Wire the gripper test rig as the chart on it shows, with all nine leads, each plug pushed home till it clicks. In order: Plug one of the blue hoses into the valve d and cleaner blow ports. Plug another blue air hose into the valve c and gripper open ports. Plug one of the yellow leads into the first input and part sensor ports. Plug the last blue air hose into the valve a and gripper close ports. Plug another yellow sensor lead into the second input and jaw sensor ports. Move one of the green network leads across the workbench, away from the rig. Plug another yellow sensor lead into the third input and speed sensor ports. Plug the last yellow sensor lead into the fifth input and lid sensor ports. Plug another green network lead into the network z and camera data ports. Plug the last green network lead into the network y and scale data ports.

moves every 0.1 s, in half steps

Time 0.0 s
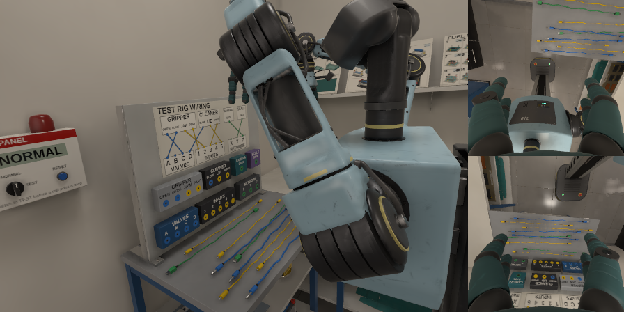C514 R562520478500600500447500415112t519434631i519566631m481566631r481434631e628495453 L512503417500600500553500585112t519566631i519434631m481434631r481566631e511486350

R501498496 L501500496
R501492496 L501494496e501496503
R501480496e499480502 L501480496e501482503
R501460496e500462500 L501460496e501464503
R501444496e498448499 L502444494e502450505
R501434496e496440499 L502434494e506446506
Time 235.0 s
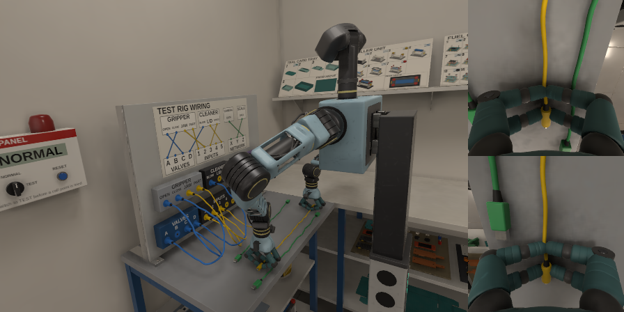C514 R589654556500600501418500558000t519494605i519506605m481512606r481489606e648562586 L515654453500600500581500442000t519506606i519494606m481489606r481511606e504549397

R499444497 L501442503
R499434496r500518485 L506434502m500518485r500482485
R502438494 L506438500
R501454496 L504454501
L502474501m500518484
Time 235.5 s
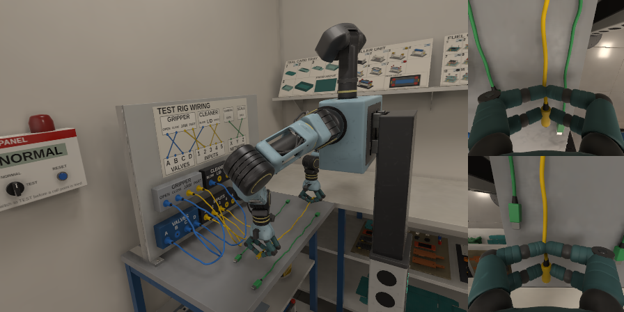C514 R589643556500600501419500558000t519494606i519506605m481512607r481489607e650557588 L516642454500600500581500442000t519506606i519494606m481489607r481511607e506543392

hold
R500496500m500482484 Lr500482484
L503498499
hold
Li500516485
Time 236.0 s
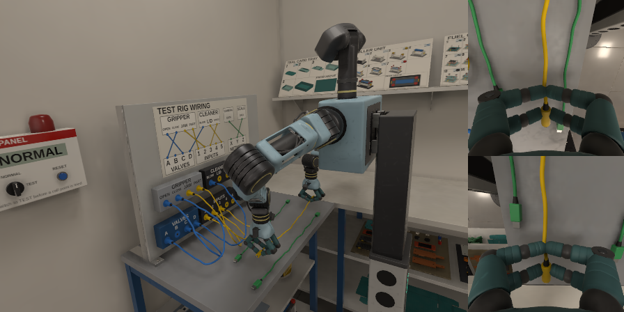C514 R588642556500600500418500558000t519494606i519506605m481512607r481489607e651557588 L516642454500600500581500442000t519506606i519494606m481489607r481511607e506543392

hold
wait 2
R491490497499492502500 L502474501
R478476497501484503500 L502446501500502500500
R461456497501470503500 L498412506500508500500
R446442496501460504500 L494392513500516500500
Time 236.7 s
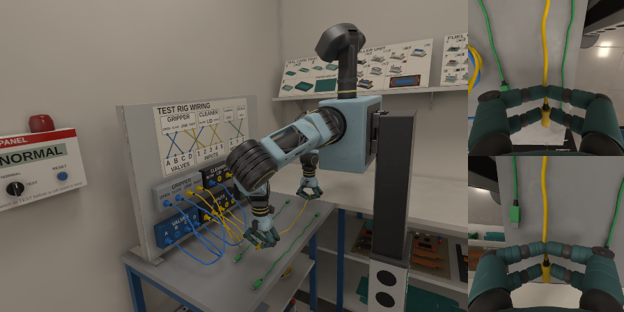C514 R584638555499600501413499550000t519494606i519506605m481512607r481489607e649557589 L515633455500600500580500440000t519506606i519494606m481489607r481511607e508540389

R436432495501454504500t500511492 L488392523500528500500
R434430496501452504500 L482400534500538500500
R436430497501454504500e451494513 L479412541500546500500
R437432497501454504500e451490513 L476416545500550500500t500489492
R439434498501456504500i500484485m500481484 L475410546500552500500
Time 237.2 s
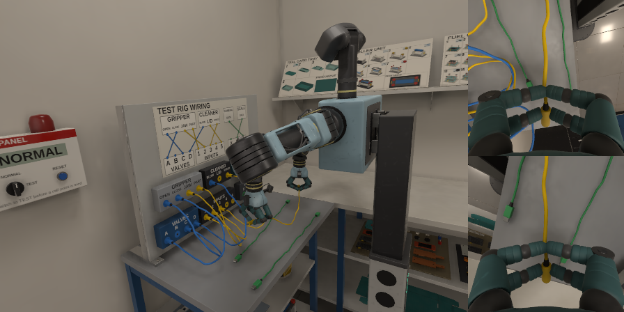C514 R571624555496600500402496519000t519495606i519506606m481512607r481489607e640556591 L511614462500600500561500421000t519505606i519494606m481489607r481511607e508536388

R439434498501456504500 L473404546500552500500
R441434499501456504500 L475404546500552500500t500489491
R441434499500456506500 L473410546500552500500
R439438498500456506500 L473426546500552500500
R436440497500456506500 L472444545500552500500e469488546
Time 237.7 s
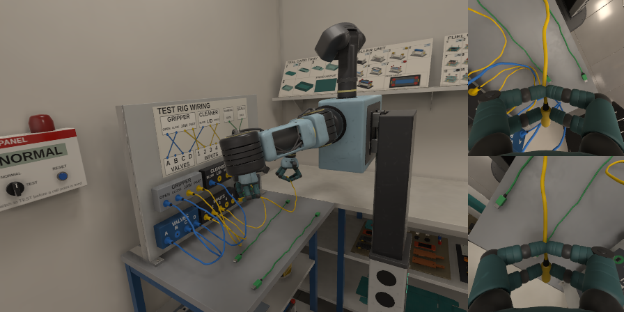C514 R559611554493600499401493489000t519495606i519506606m481511607r481489607e631554592 L506596471500600500530500404000t519505606i519494606m481489607r481511607e503533394

R432448495501456504500 L473460548500552500500
R427452491501456504500 L472470550500552500500
R426458489502456505500 L474474550500552500500
R424460486502454505500r500519483 L475478553500552500500
R424460486500454506500 L475478553502552501500
